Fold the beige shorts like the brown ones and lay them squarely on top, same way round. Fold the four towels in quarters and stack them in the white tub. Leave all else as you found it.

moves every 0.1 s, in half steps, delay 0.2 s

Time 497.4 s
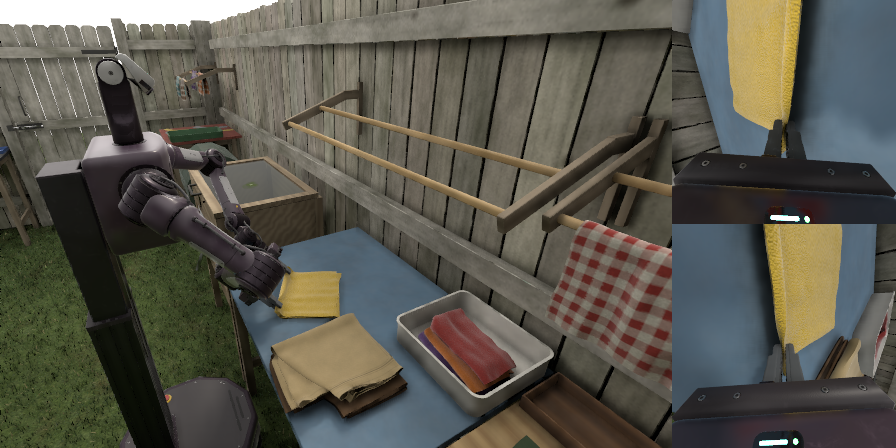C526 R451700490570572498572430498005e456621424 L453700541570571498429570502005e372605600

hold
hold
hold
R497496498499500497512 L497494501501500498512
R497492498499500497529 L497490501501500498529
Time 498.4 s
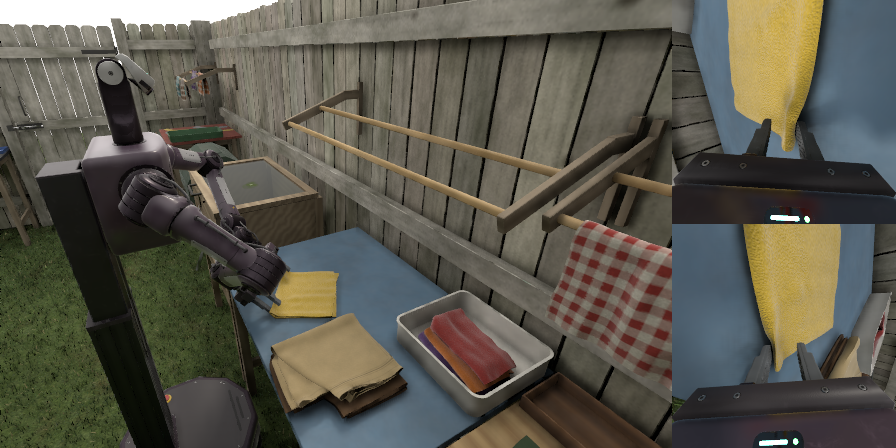C526 R449699490571571498571429499035e457620426 L450699542571571498429571502034e370605601

R487494499501500503504 L488494497499500502504
R487492499500498507500 L485490498499498506500
R487488502500496512500 L483486497499496513507
R487480502500496516500 L480480498500494516500
R486476501501496517505 L479474497501496517503
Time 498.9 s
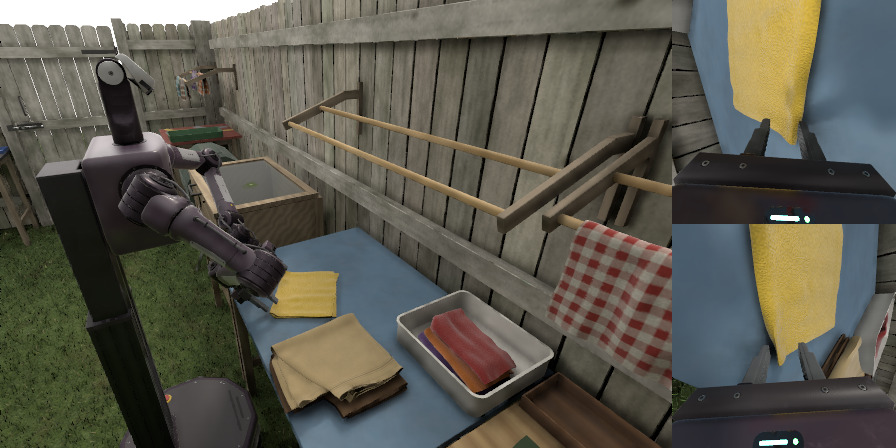C526 R446697490567574499574433500039e455621423 L447697542567574499426567501041e368603602

R486470501500496516500 L477470496501496517500
R487468502501496514500 L478470498500496516500
R493480500499496509500 L484480500
R498492499501498503500 L493492500501498503500
hold
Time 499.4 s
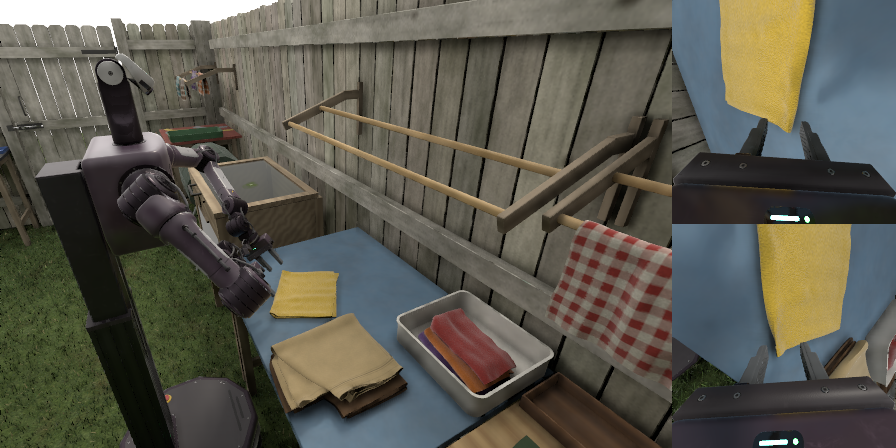C526 R443690491556583501583444503044e449624411 L442690541557582501418557498044e366601604

hold
hold
hold
R498500499 L499500497
L500500496
R499500497
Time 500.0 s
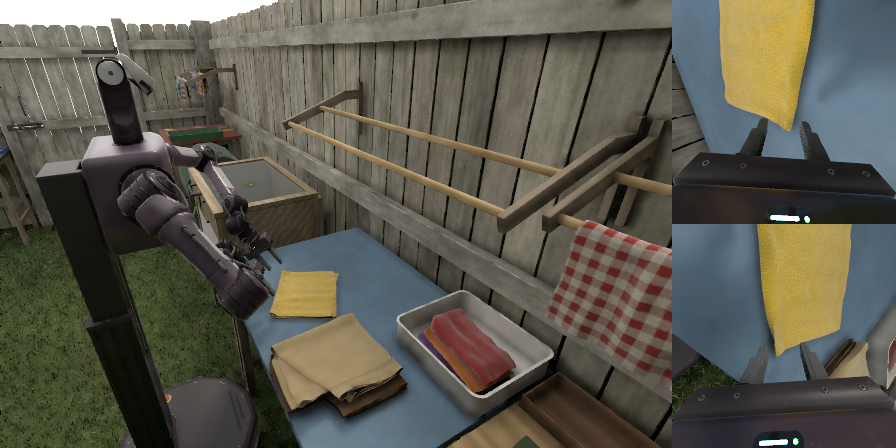C526 R443690491555583502583444502044e449624411 L442690541556583502417556498044e366601604

hold
hold
hold
R518492501498490503503 L502492492499490506503
R539484505497480510507 L508484486497480510506
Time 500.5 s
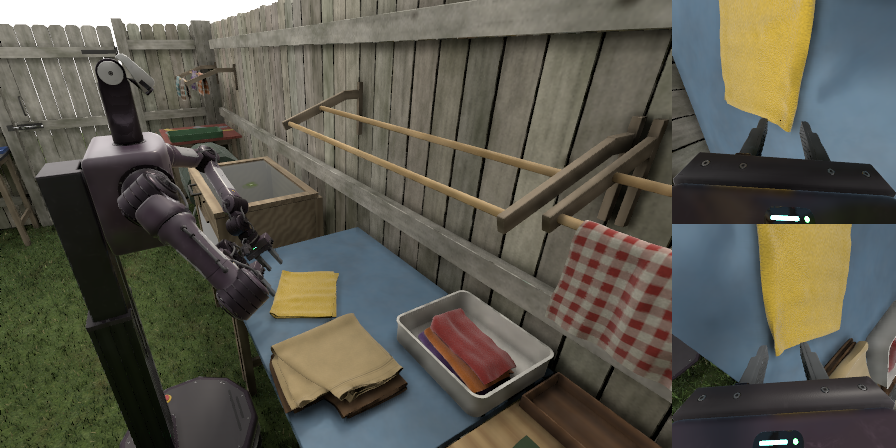C526 R443690491555583502583444502044e449624411 L442690541556583502417556498044e366601603

R547484503496476511500 L510482483496476511500e542518476
R548484501497476510509 L507482483496476511509
R546482504497476510500e384564484 L506482485496476511500
R545484506495476509503 L505486487496476511503
R544488505495476509500 L505488487496476511500
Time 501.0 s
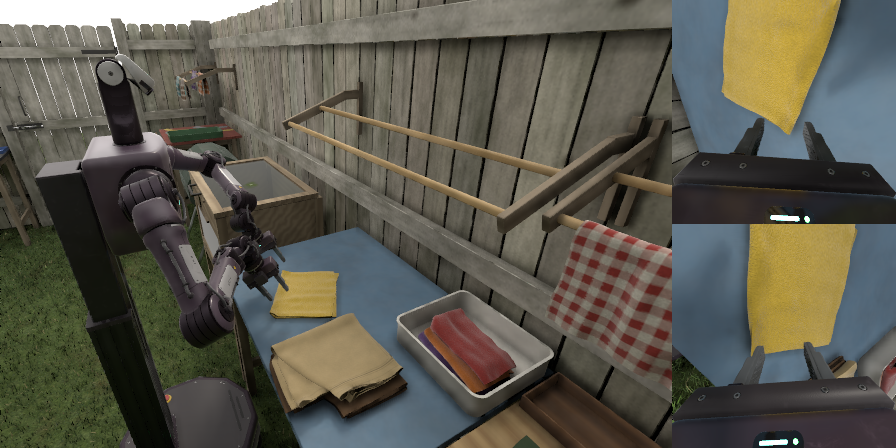C526 R455686492545589509586454522053e425636399 L444686537547588509415547478053e376606597

R542490504495476509504 L505488487497476510504
R539490505497478510500 L504488486498476511500e551496465
R537490508497478510503 L504490486497476512503e554480467
R534492509497476510500 L506492485496476511500e551472470
R532492509495476509503 L504494486496476511503e545472471
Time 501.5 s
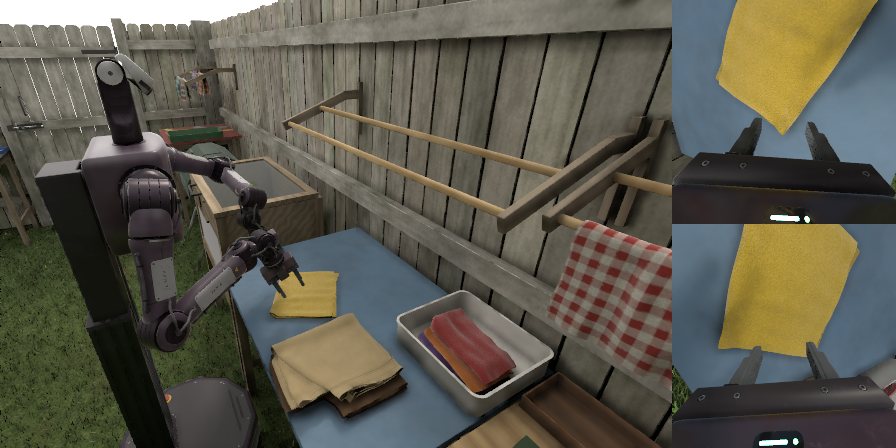C526 R467683494534593514583463543063e396651415 L446683533535593514418537457064e389607588

R526494511495476509500 L504494486496476511500e541472471
R526494511497476510503 L504494486496476511503e536472470
R525496513496476511500 L504494486497476510500e533472471
R522498513494476510503 L502498485497476510503e531474472
R520498514494476506500 L504500486493476508500e524474479
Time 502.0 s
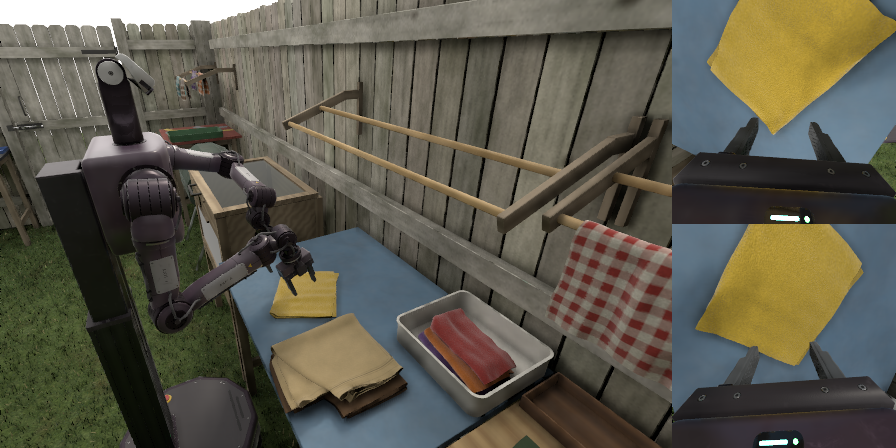C526 R475682497520596517573474563069e394654436 L448682529521596517426527438070e400599580

R520498514495476504500 L506500485492476505500e518476485
R519500516493476503500 L504500486493474503500e516478484
R519500516492476502505 L502500485493474503505e515482483
R517502515492474502500 L504502486492474502500e513480487
R516502516493474503500 L505504484491476504500e514480485
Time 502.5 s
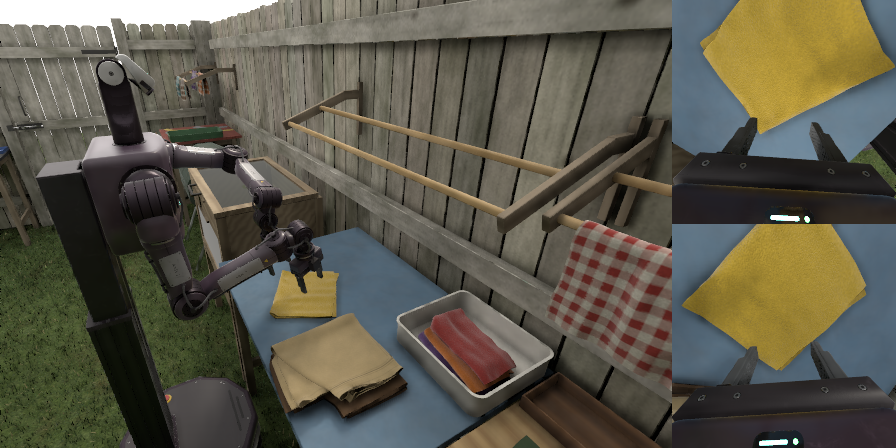C526 R481683501512598514558482580077e401653445 L450683525512598515442519421078e405593574

R512504519493474503500 L505504487493476503500e512484484
R512504519493476503505 L504504486493474503505e510490483
R511506521493476503500 L504506486492474502500e509488485
R509508520492474502500 L504508486492476502500e508490486
R508508521492474502500 L504508486492476502500e507500488
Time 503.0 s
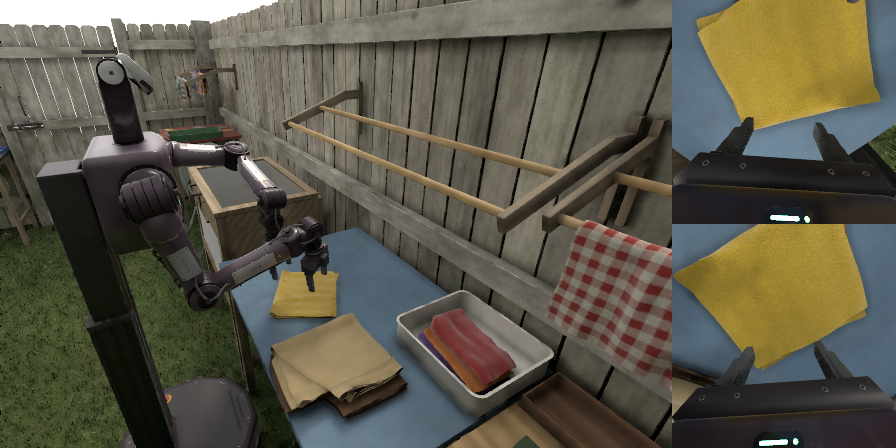C526 R486684506505599510537489592082e409650452 L452684521506599510463511408083e408589570

R506508522493476503505 L503508488492474505505
R505508524493474503500 L503510488492474505500
R502510524493474503500 L504512486492474502500
R499514525493474503500 L504514486492476502500
R499512525495478501500 L502512489493478503500
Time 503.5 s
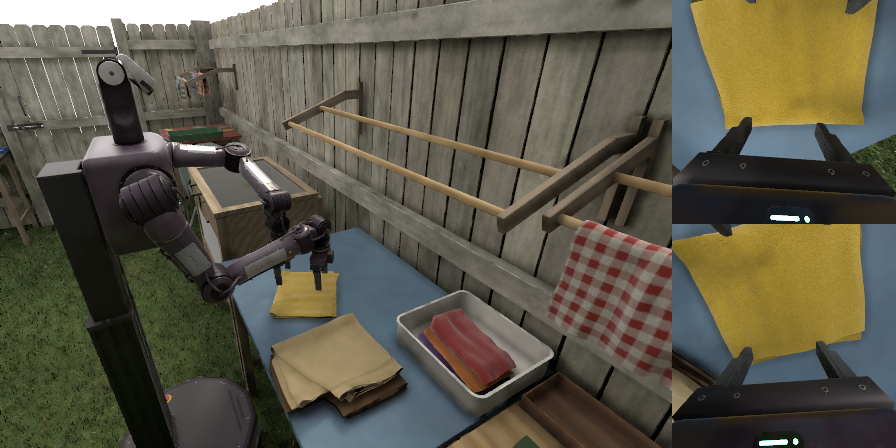C526 R488687512501600503513497599087e416648457 L453687518501600503486503401088e409591568

R499506513497486501500 L500506493496486502500
R498500503500494500503 L499502497498494499503
R497498501500500500500
hold
R498498499 L497498501
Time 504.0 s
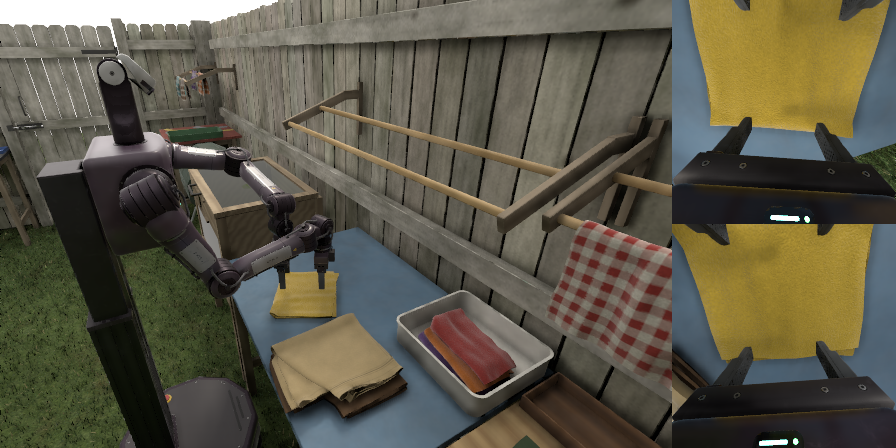C526 R488689515499600500502500600087e418647459 L454689516500600500498500400088e409594567

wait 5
L497498501
hold
L497498501
hold
hold
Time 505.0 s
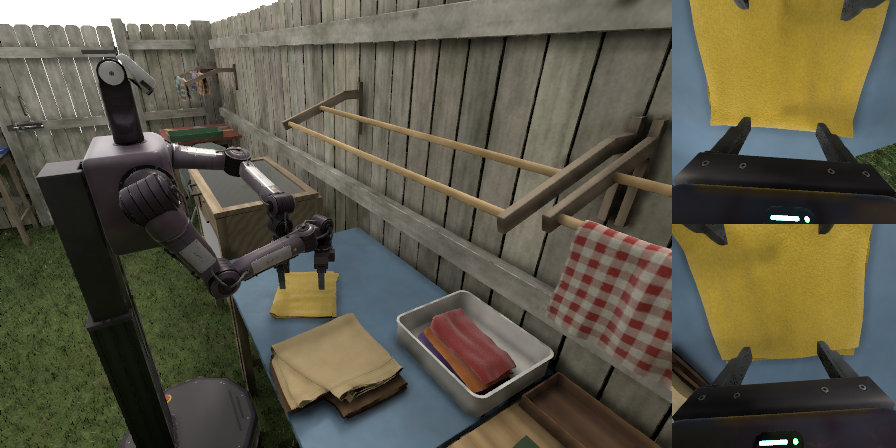C526 R488689515499600500502500600090e418647459 L454689516500600500498500400091e409594568

R499520502 L497520501
R501540503 L496540502
R502544504499498497500 L495544501
R502538504 L496538502500498500500
R499530502 L497532501
R499524502 L496524500
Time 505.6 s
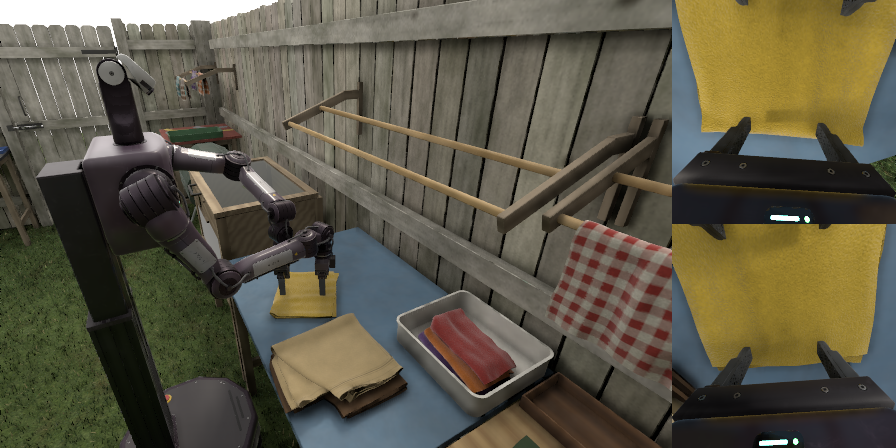C526 R489698516500600500502500600090e419647458 L454698517500600500498500400091e408599566

R498518499 L496518500
R498512499 L498514499
R497510501500498500500 L498510499
R497508501500498500497 L497508501500500500497
R498506499 L497506501
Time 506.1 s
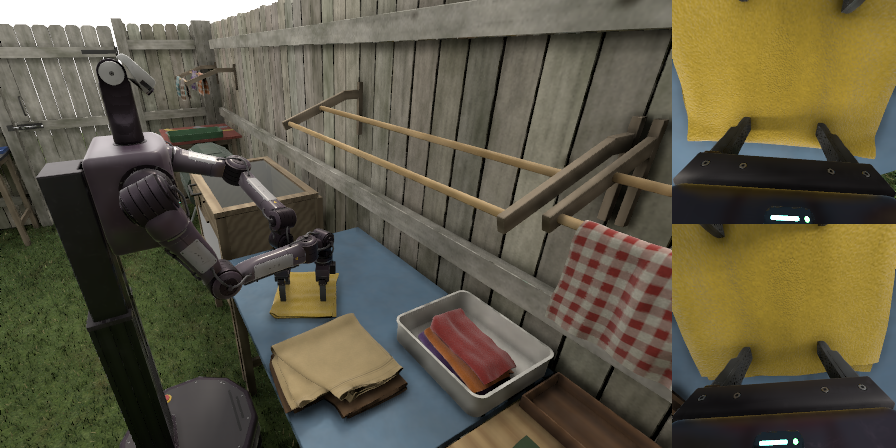C526 R489704516500600500501500600090e420646457 L453703517500600500499500400091e408601564

L497504501e503498495
R497504501 L497504501500500500509e502498497
Le502500497
hold
hold
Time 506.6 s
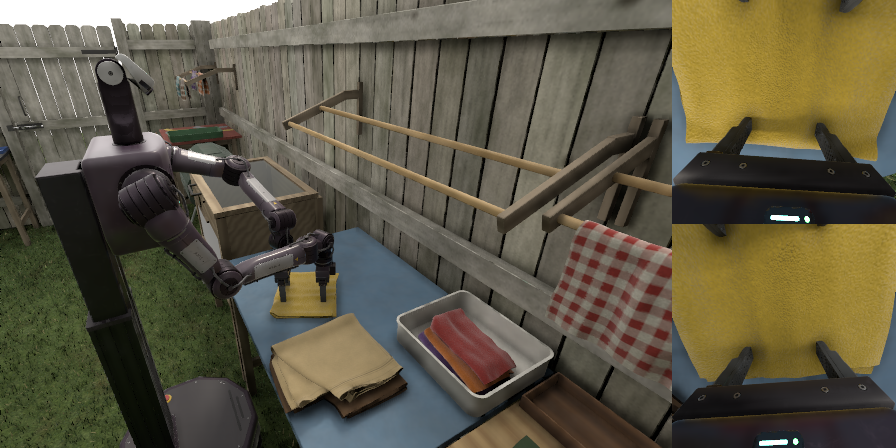C526 R489704516501600500501500600088e420646457 L453704517500600500499500400089e408601564

R498504499500500500503
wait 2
R498504499500500500497 L497504501500500500496
hold
L497502501500500500496
hold
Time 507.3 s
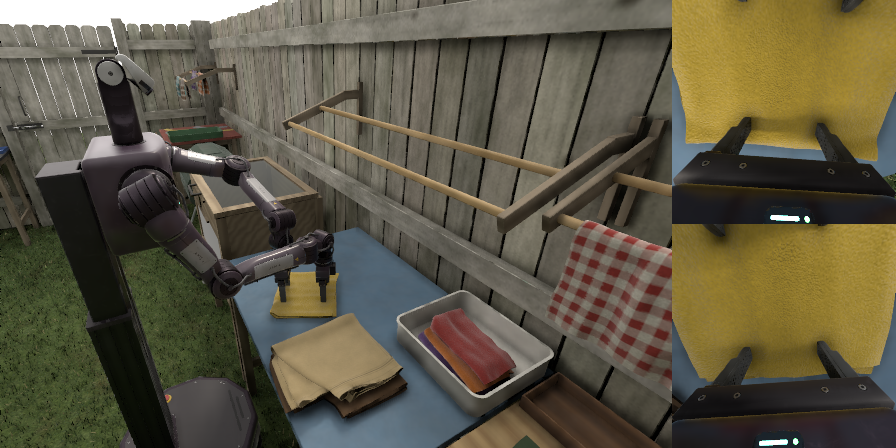C526 R489704516501600500501500600090e420646457 L453704517500600500499500400089e408601564

L497504501500500500497
L497504501500500500490
R497504498 L497504501500500500497
hold
hold
L497502501500500500508
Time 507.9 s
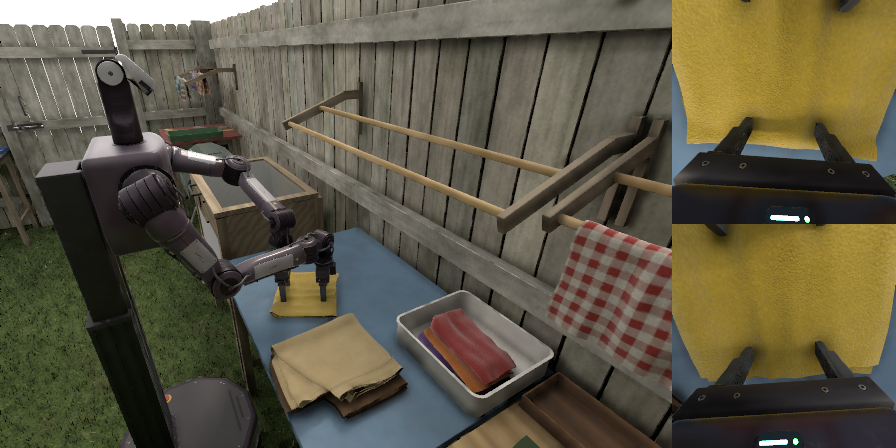C526 R489704516501600500501500600085e420646457 L453704517500600500499500400079e408601564

hold
hold
R497504498500500500495 L496504500499500502495
hold
hold
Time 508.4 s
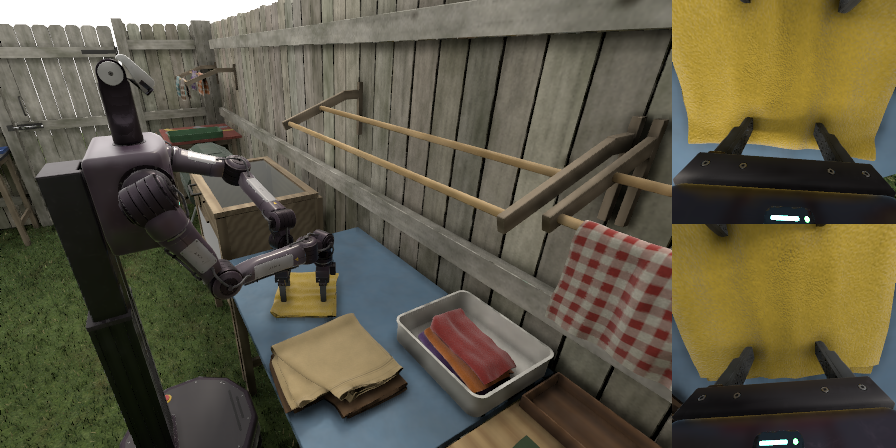C526 R489704516501600500501500600085e420647457 L454704517500600500499500400084e408601564

hold
hold
hold
R497504498499500502495 L497504501500500500495
hold
R496504500500500500497
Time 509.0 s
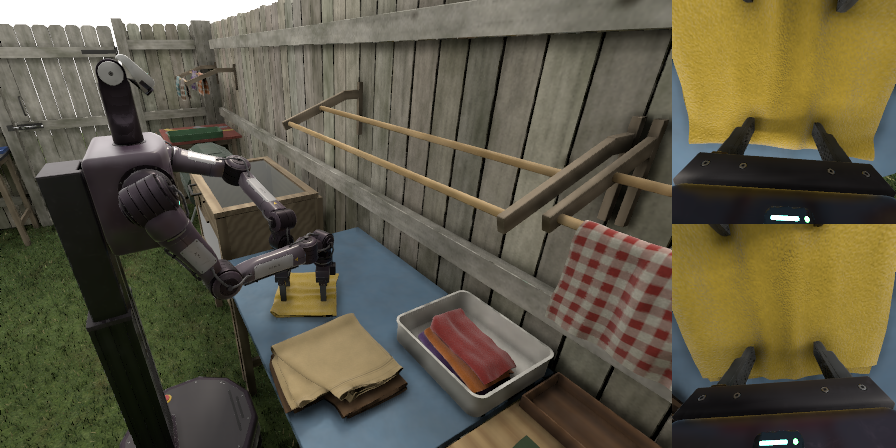C526 R489704516501600500501500600076e420646457 L453704517500600500499500400075e408601564

hold
R497504498
R497504498499500502497 L496502500500500500495
hold
hold
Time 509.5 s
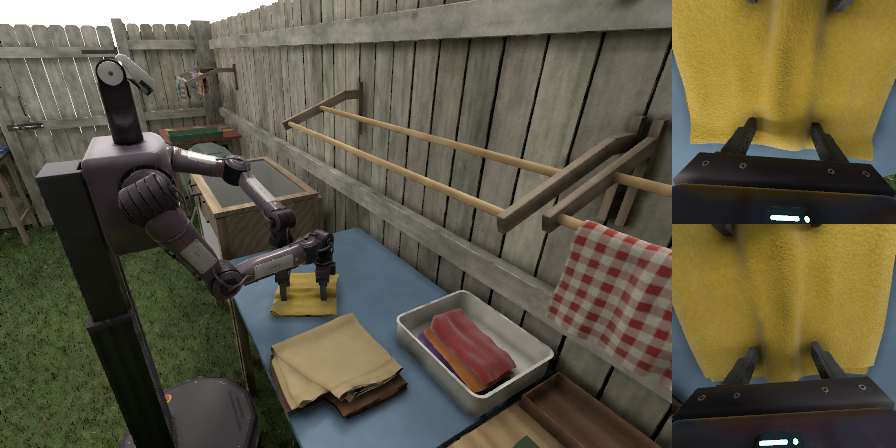C526 R489704516501600500501500600070e420646457 L454704517500600500499500400071e408601564

R497504498500500500495 L496504500500500500495
hold
R497504498500500500497 L497504501500500500497
hold
R497504498500500500497 L497504501499500502497
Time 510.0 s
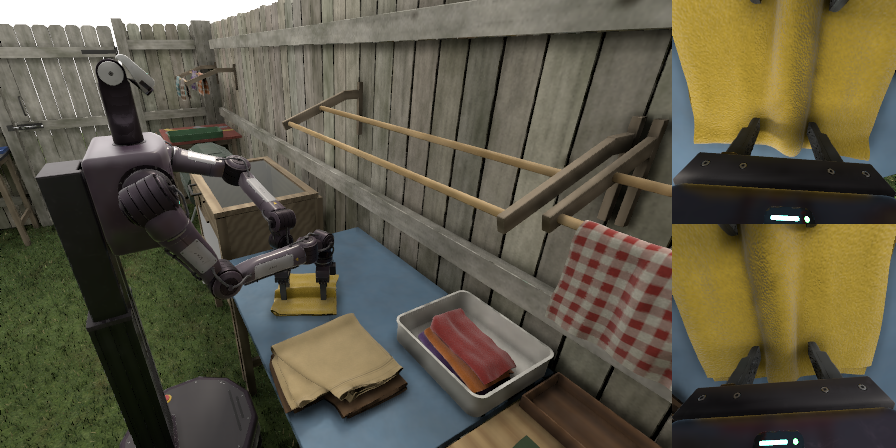C526 R489704516501600500501500600063e420646457 L453704517500600500499500400063e408601564

hold
hold
hold
R498504499499502502495 L496502500500500500495
hold
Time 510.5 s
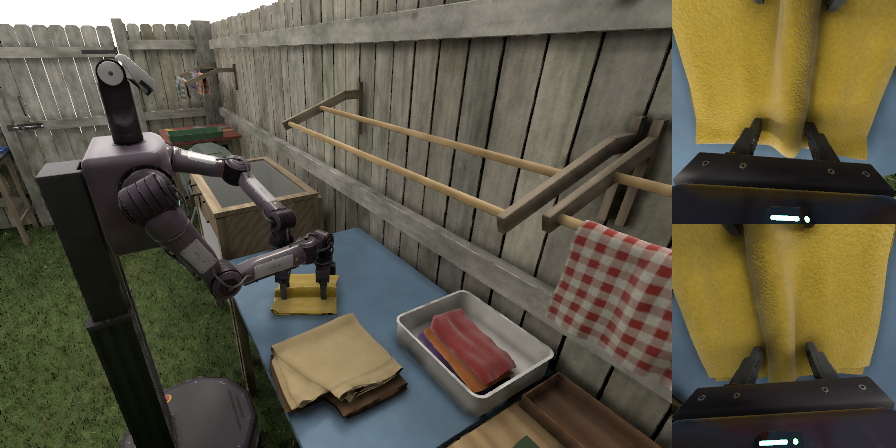C526 R489704516501600500501500600060e420647457 L453704517500600500499500400060e408601564

R496504500500500500500 L497504501500500500497
hold
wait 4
L496504500500500500503
hold
hold
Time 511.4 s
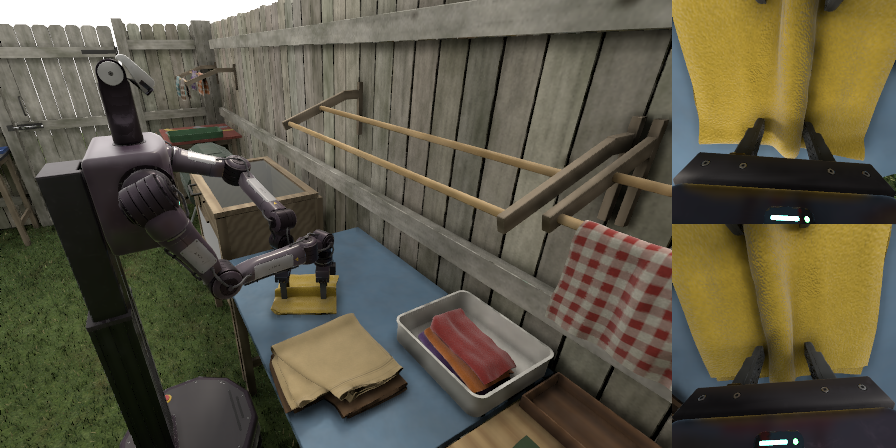C526 R489704516501600500501500600055e420647457 L453704517500600500499500400053e408601564

hold
L497504501500500500497
hold
hold
L497502501500500500496
L497502501500500500509
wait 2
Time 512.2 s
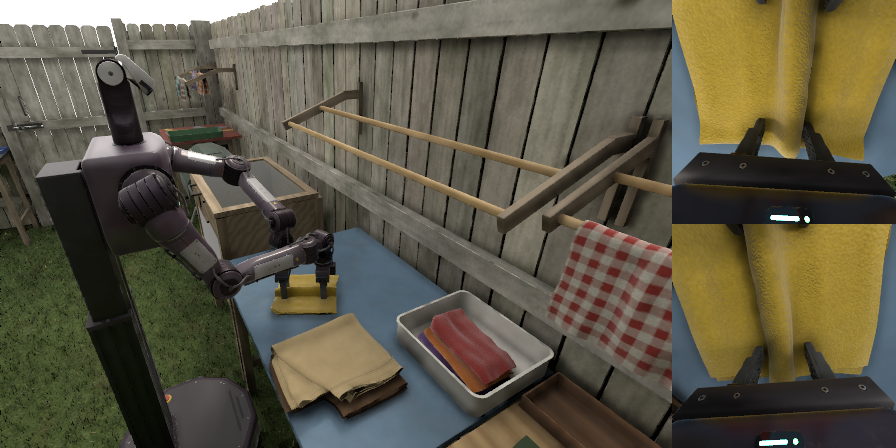C526 R489704516501600500501500600055e420647457 L454704517500600500499500400052e408601564

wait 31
R497504498500500500495 L496504500500500500496
hold
L497504501500500500495
hold
R496504500499500502505
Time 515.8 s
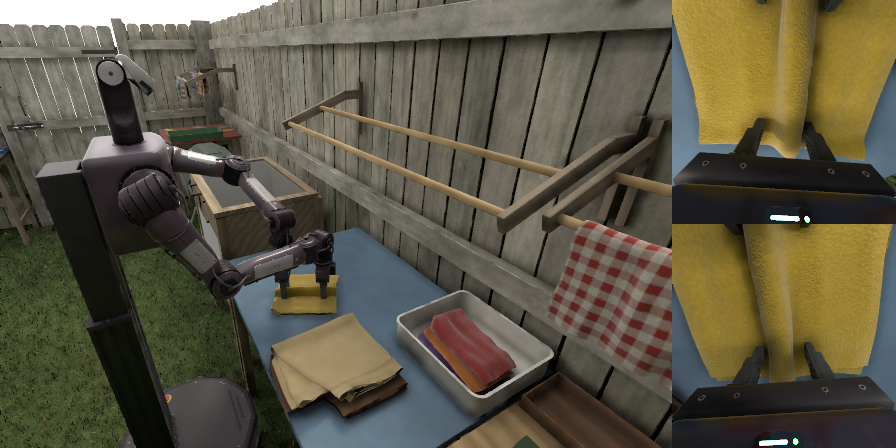C526 R489704516501600500501500600055e420647457 L454704517500600500499500400050e408601564

hold
R497504498500500500495 L496504500499500502495
hold
R497504498
hold
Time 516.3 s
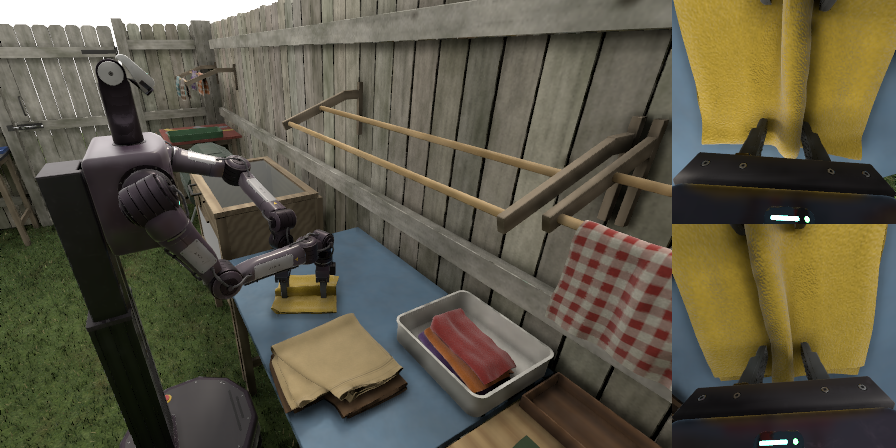C526 R489704516501600500501500600045e420647457 L454704517500600500499500400045e408601564

R497504498499500502495 L496502500500500500495
hold
R497504501500500500497 L497504501
hold
R497504498500500500497 L496504500500500500495
hold
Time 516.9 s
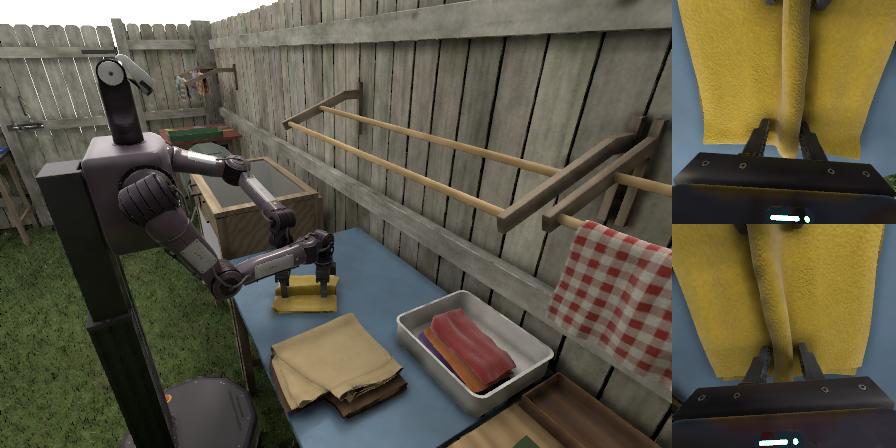C526 R489704516501600500501500600038e420646457 L453704517500600500499500400040e408601564

L497504501500500500497
hold
R497504498499500502495 L496502500500500500497
hold
L497504501
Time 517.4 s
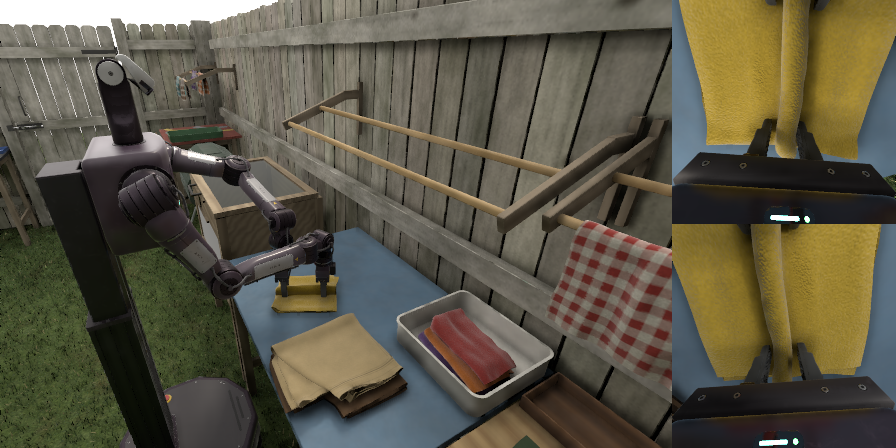C526 R489704516501600500501500600031e420646457 L453704517500600500499500400030e408601564

hold
R497504498500500500495 L497504501501500503495
hold
R497504498500500500497 L496504500500500500497
hold
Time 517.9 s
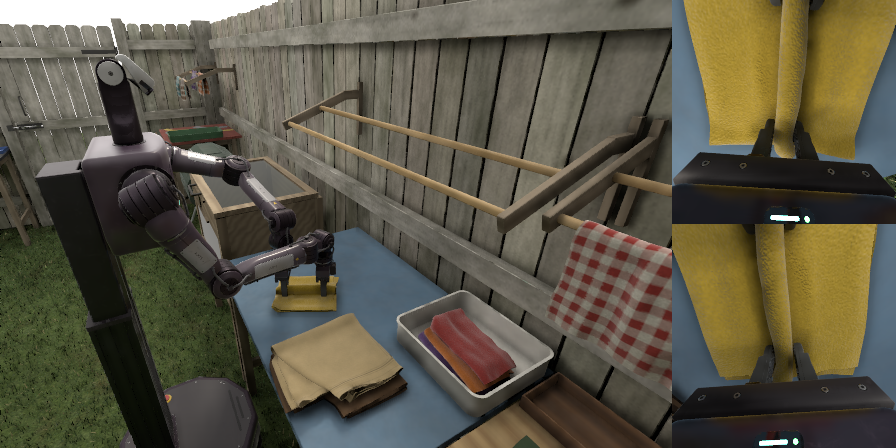C526 R489704516500600500501500600027e420646457 L453704517499600500499500400026e408601564

R497504498500500500495 L497502501500500500497
hold
hold
hold
R497504501500500500495 L496504500500500500495
hold
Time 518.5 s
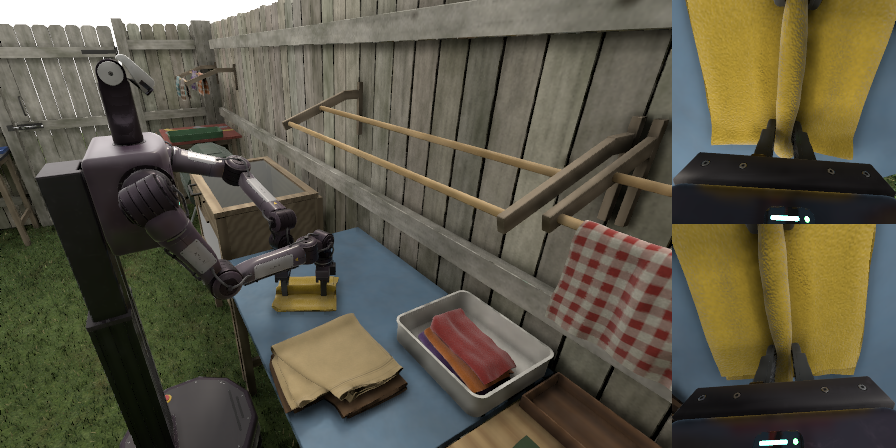C526 R489704516501600500501500600020e420647457 L454704517500600500499500400021e408601564

L496504500500500500497
hold
R497504501500500500495 L497504501499500502495
hold
R497504501500500500496 L497502501500500500495
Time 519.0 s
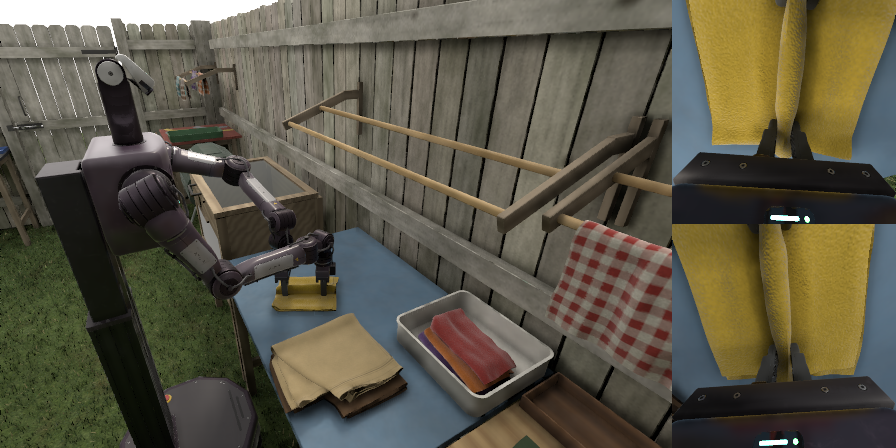C526 R489704516501600500501500600014e420646457 L454704517500600500499500400015e408601564

hold
R497504501500500500496 L496504502500500500496
hold
L496504502500500500496
hold
R497504501500500500497
R498504499500500500497
R498504499500500500497
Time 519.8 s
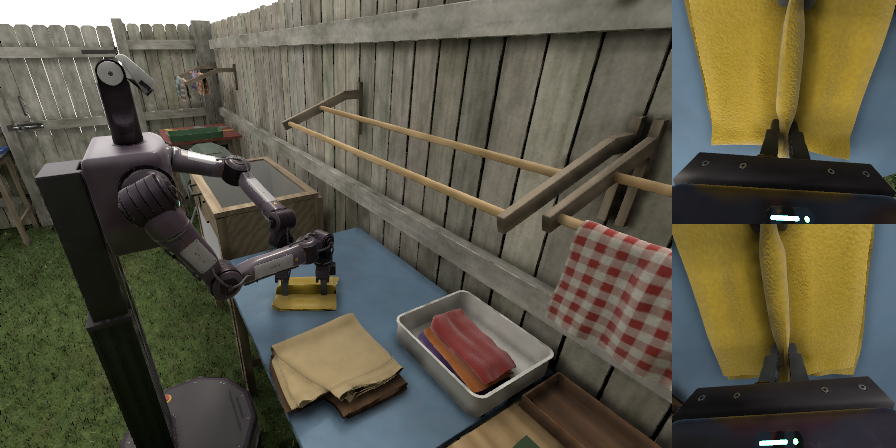C526 R489704516501600500501500600012e420646457 L454704517500600500499500400012e408601564

R497504501500500500497
R497504501500500500497
R497504501500500500497 L496502502
R497496501500500500497 L496494502
R497484501500500500497 L496482502
R497474501500500500497 L497472501502500501504
R497466498500500500497 L496466500
R497460498 L497460498
R497456498500500500497 L497456501
